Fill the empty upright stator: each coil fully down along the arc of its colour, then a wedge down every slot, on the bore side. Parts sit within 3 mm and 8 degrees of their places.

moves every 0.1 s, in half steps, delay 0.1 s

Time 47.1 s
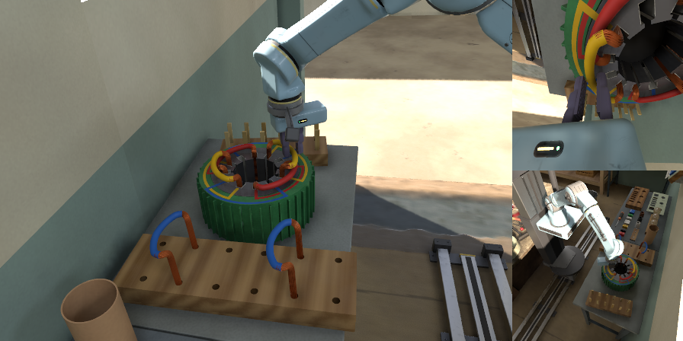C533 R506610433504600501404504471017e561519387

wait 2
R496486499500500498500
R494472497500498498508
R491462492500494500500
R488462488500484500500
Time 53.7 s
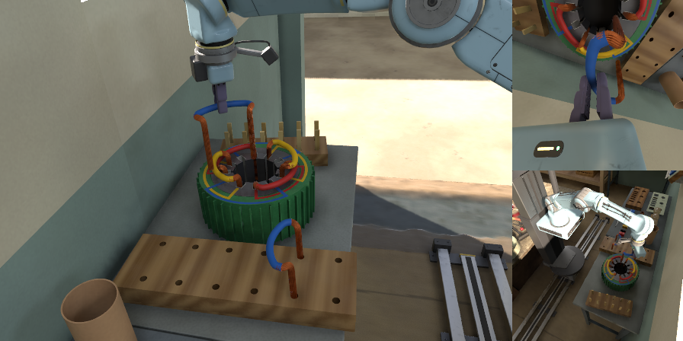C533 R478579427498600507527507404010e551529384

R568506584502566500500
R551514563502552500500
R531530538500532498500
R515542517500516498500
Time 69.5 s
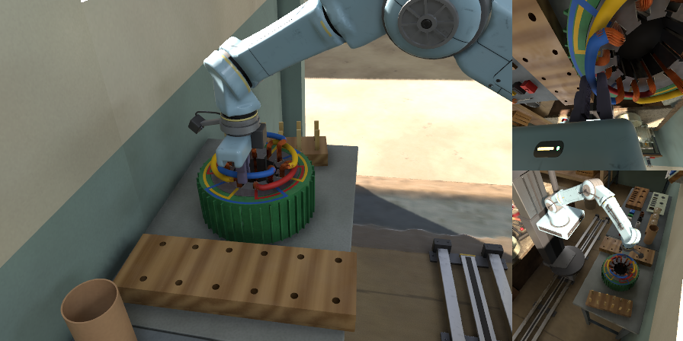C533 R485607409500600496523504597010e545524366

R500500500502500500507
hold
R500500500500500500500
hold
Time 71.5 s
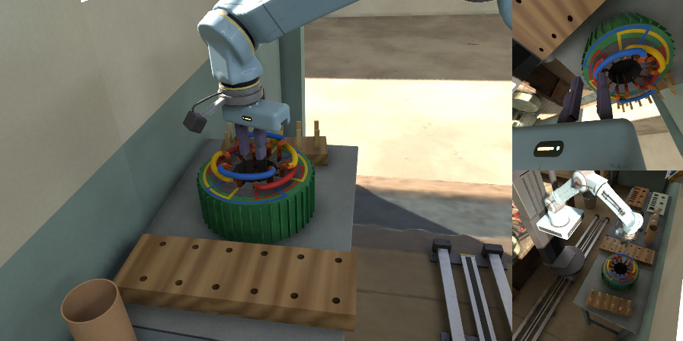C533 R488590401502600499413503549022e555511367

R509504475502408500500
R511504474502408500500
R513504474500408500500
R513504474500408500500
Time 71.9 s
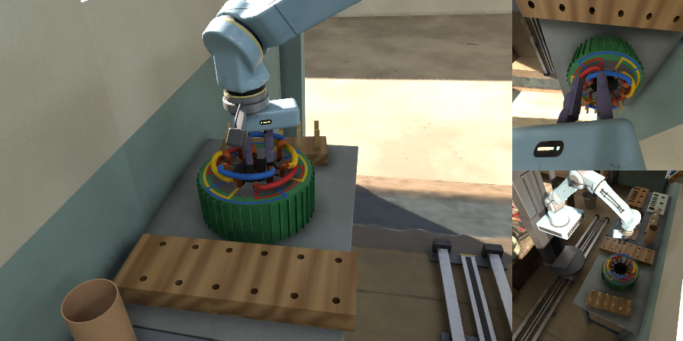C533 R490590395502600501402502482022e559507367

R513502476500408500500e521486516
R513502476500408500500e521488518
R514504478500410500500e522490514
R515504476500408500500
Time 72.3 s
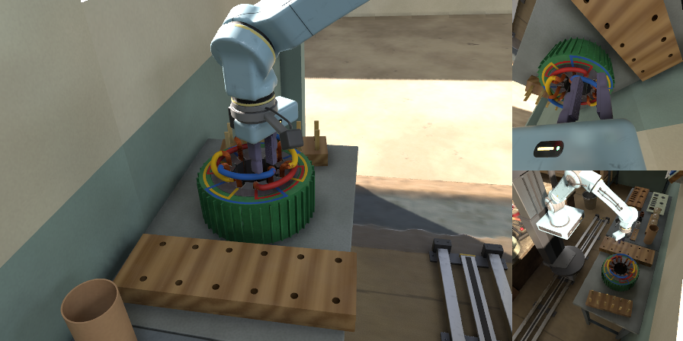C533 R493591390501600502437502423022e564504370

R517504477500408500500
R516504479500408500500
R516504479500408500500
R516504481500408500500
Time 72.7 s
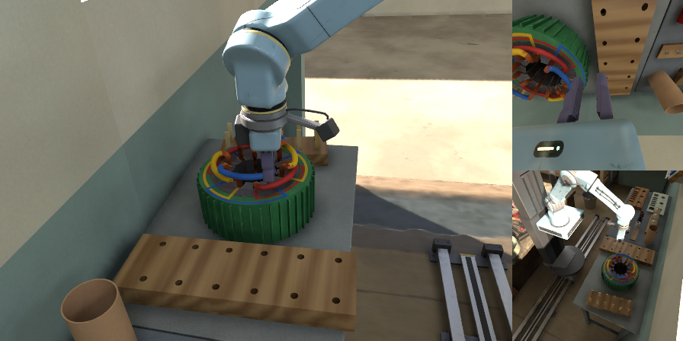C533 R497592385500600502501502400022e568502373

R516504481500408498500
R516502481500408498500
R516502483498408500500e518502526
R515504485498410500500e515504527
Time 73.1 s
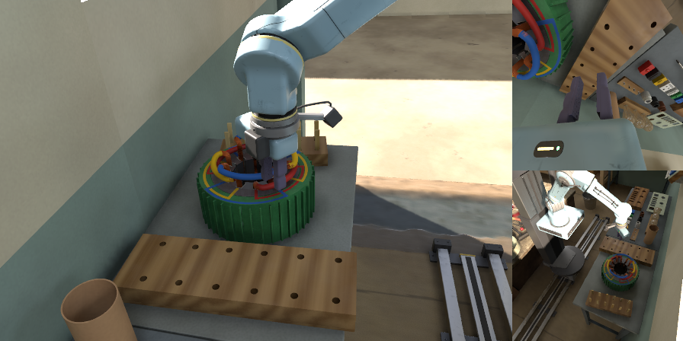C533 R500593381500600501566501425022e572501376

R513504486500416498500e512504521
R511504486500422498500
R508504489500440500500
R505502495500460500500
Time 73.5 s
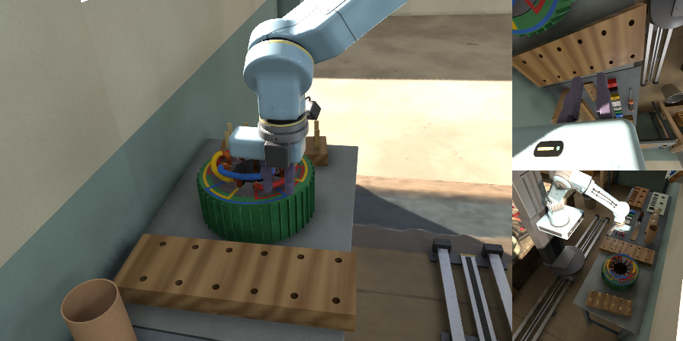C533 R503593378500600500597500476022e574502381

R503500494500476500500
R501500496500488500500
R500500500
hold
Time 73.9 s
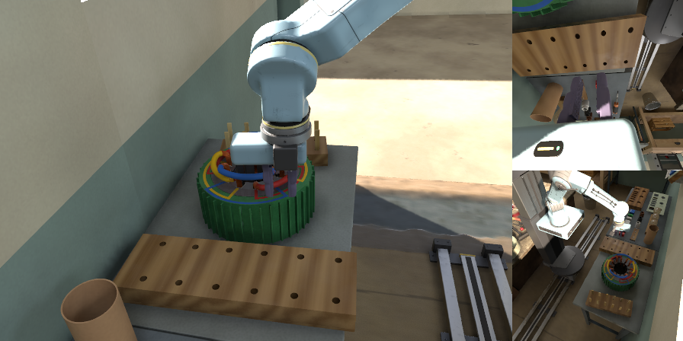C533 R503594377500600501600500492022e575502382

hold
B500498500
B500492500
B500483500
B500473500
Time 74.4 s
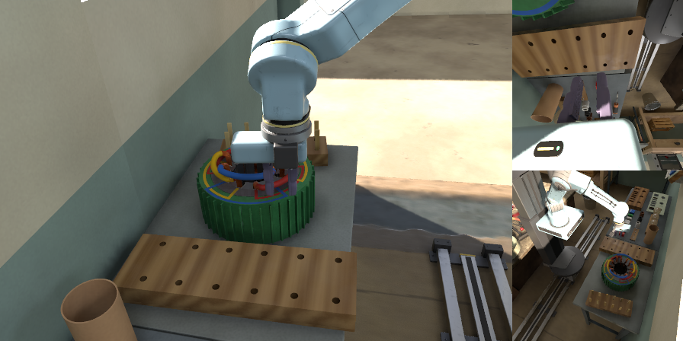C533 R504594379500600501600500492022e575502383

B500465500
B500457499
B500451499
B500446500
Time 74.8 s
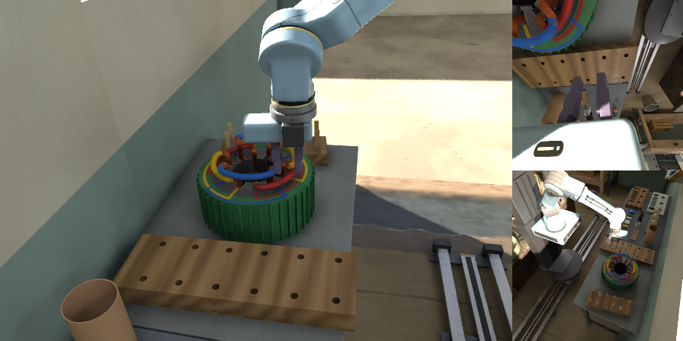C533 R508594395500600501600500492022e579502397

B500441500
B500436499
B500434499
B500433500
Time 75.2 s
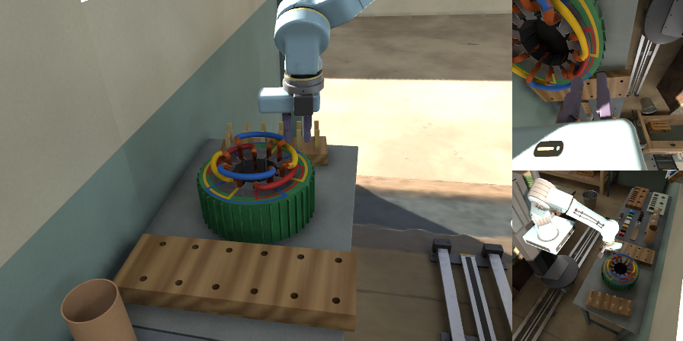C533 R514594422500600501600500491022e585502422

B500434500
B500435499
B500437499
B500442500
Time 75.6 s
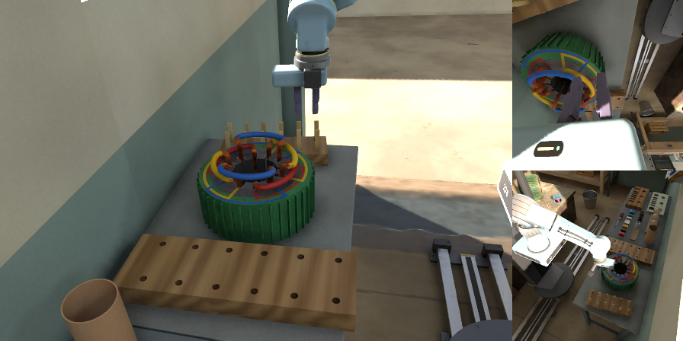C533 R521594450500600500600500491022e592502451

B500447500
B500452499
B500459499
B500467500
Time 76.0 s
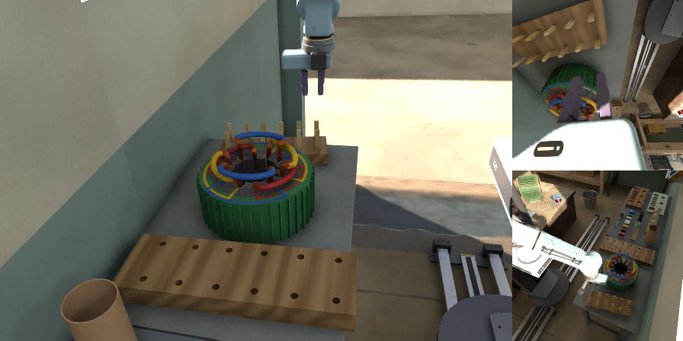C533 R526594472500600500600500491022e597502474

B500475500
B500484500
B500493500
hold
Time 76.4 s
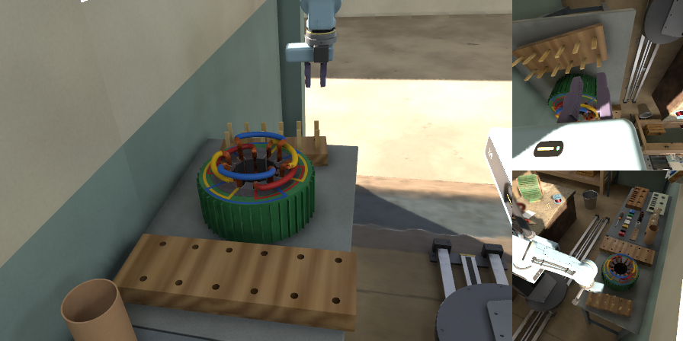C533 R528594482500600500600500491022e600502486

hold
hold
hold
R500516502
R501536504
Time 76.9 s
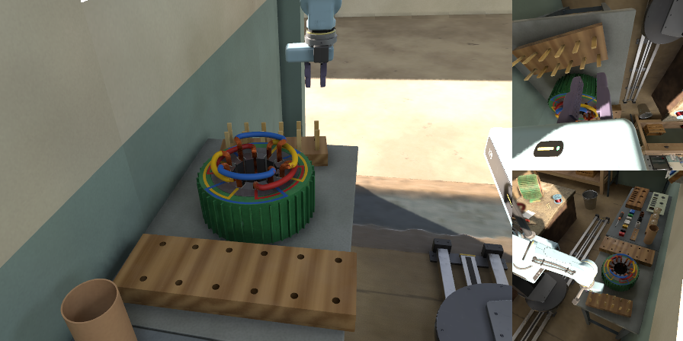C533 R528594481500600500600500491022e600502486

R500556508
R500566508
R500564508
R500556508
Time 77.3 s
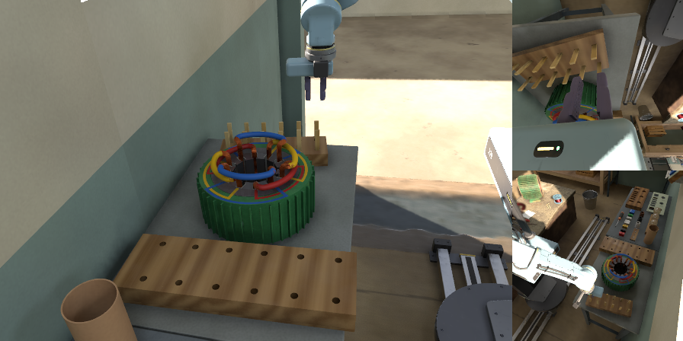C533 R528604483500600500600500491022e596507489

R501536506500498500500
R502518502
R500506500
hold
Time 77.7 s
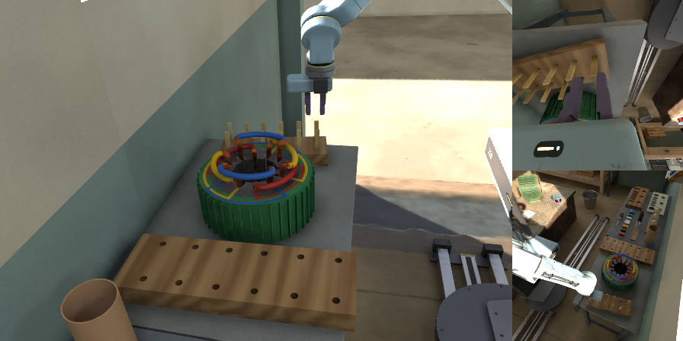C533 R529613484500600500600500492022e593511491

hold
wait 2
R500508498502500500500
R499516494504500501500
R499524494
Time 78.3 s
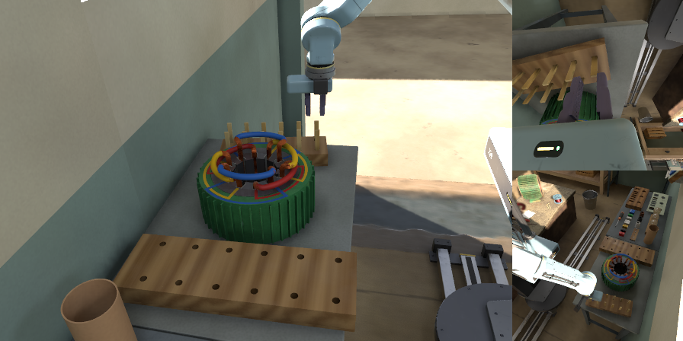C533 R529614484500600501600500492022e593512491

R498528498502500500500
R496522499
R494512499
hold
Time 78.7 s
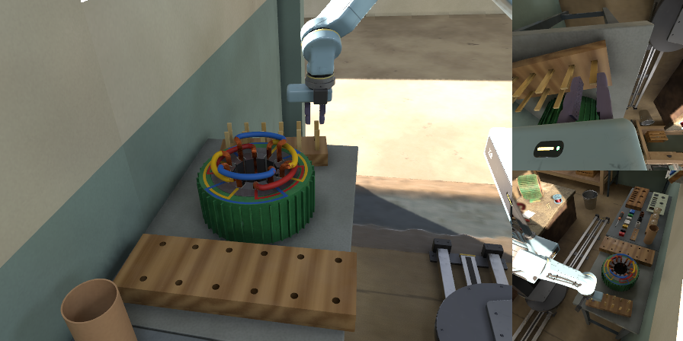C533 R528619483500600503600500492022e590514490

hold
R500500500500498500478
hold
hold
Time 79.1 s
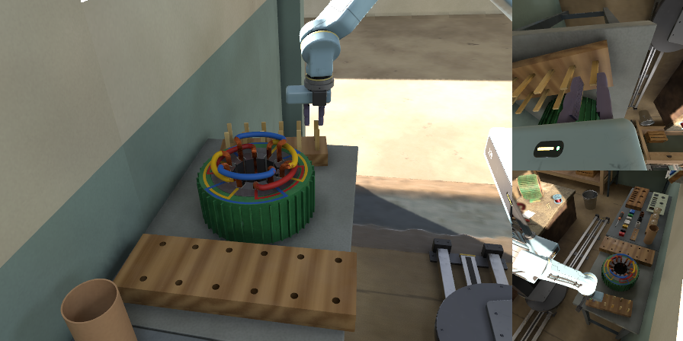C533 R528620483500600503600500493020e589514490

hold
hold
hold
hold
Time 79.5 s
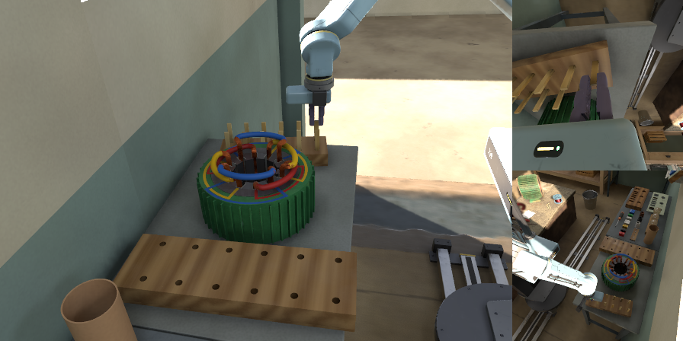C533 R528620483500600503600500493010e589514490

hold
R500482500
R500464500
R502440500
R500424498
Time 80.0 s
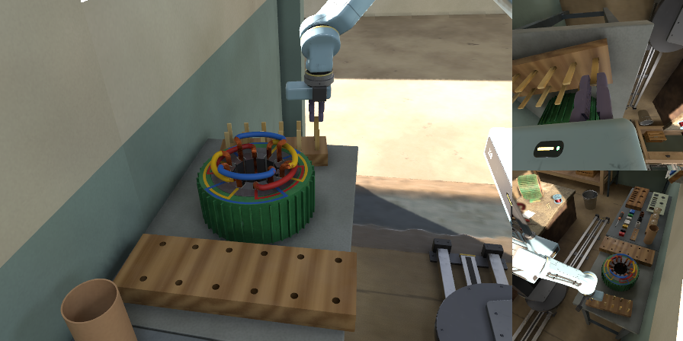C533 R528616483500600503600500493010e591512489

R497410493500498500500e532462484
R493410482500492498500e528466481
R481426460500476498500
R468444433500462500500
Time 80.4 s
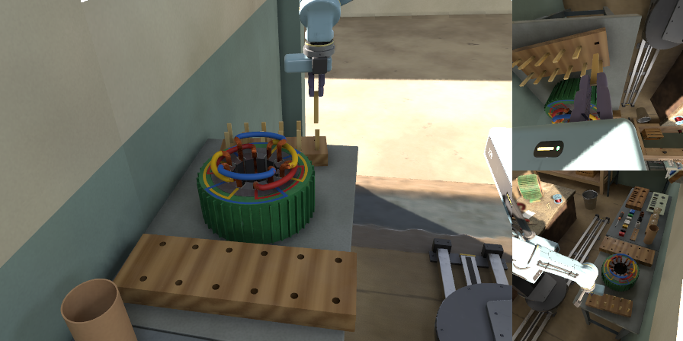C533 R527597481500600503600500495010e598504486

R456458412498452500500
R450458399498444500500
R447460394498442500500
R445462392500440500500
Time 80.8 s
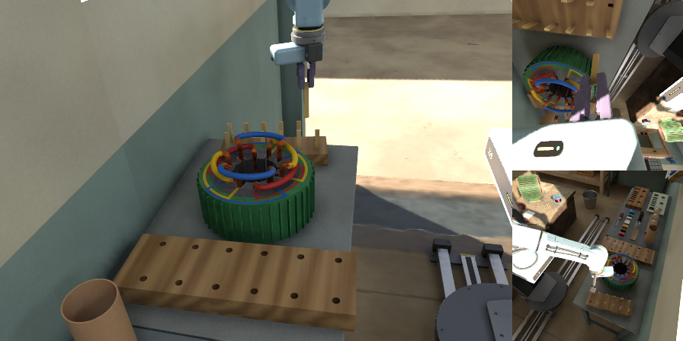C533 R518586464499600502595500530010e593503478

R444472390500438500500
R444484390498438498500
R448496399498444498500e438542454
R454506408498450500500
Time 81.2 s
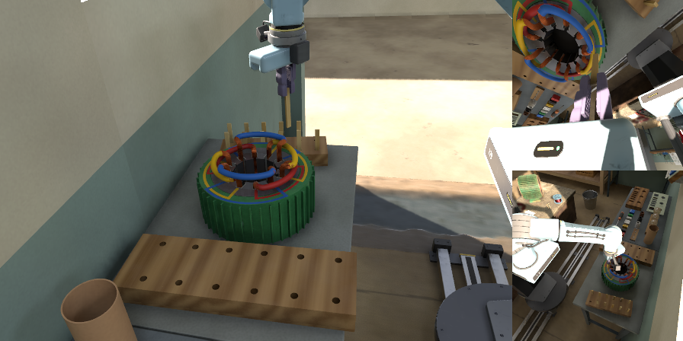C533 R506580439500600501572500570010e581508467

R466526433500464500500
R477546459500478500500
R489556484500488500500
R499554496
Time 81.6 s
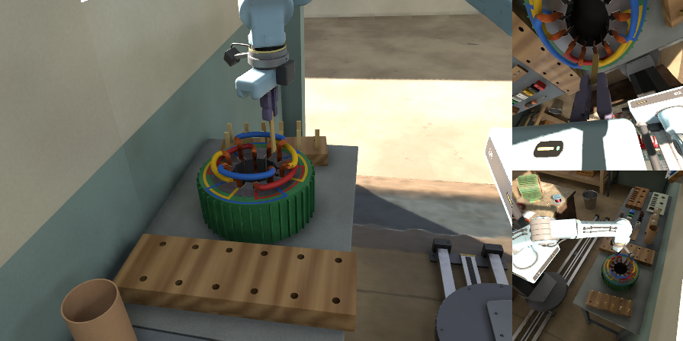C533 R499585424500600501549499587010e571517459

R500538498
R500520502
hold
hold
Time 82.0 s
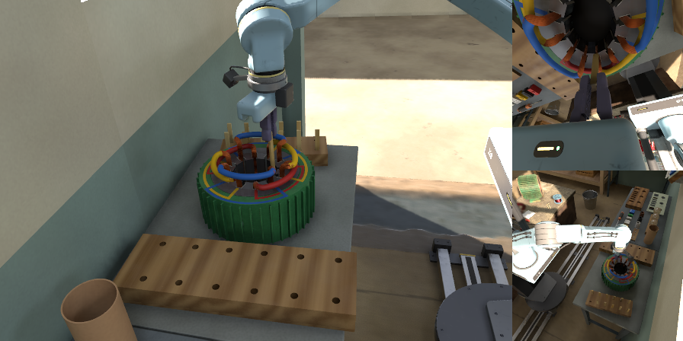C533 R498594423500600500547499588010e568520460

hold
hold
R500500500
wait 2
R502502498
R505502497500500502500
R507502495
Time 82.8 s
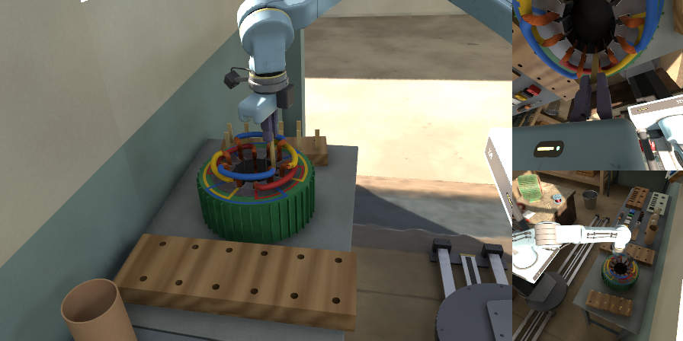C533 R499594423500600500547500588010e568520460

R509504496
R507506495498500500500
R505506495
R505508497
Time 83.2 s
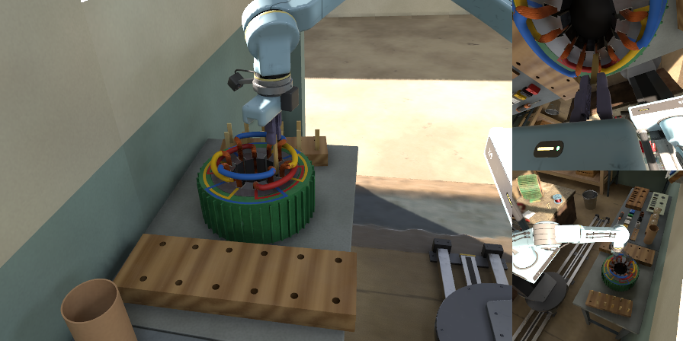C533 R500595422499600500547501588010e569519461

R502510498
R500508500
R500506500
R500506500
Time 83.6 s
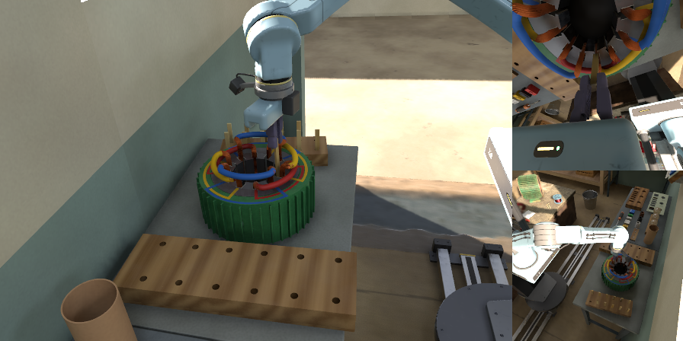C533 R501597422499600499547501588010e569520461

R500506500
hold
hold
hold
R500510500
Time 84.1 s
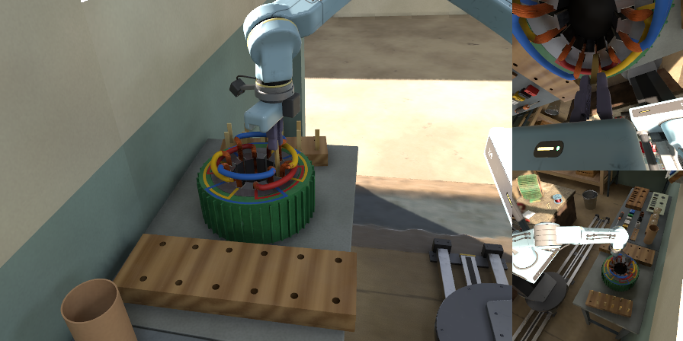C533 R501598422499600500547501588010e569520461

R500520502
R498534502
R498542502e486524508
R498544500e486526508
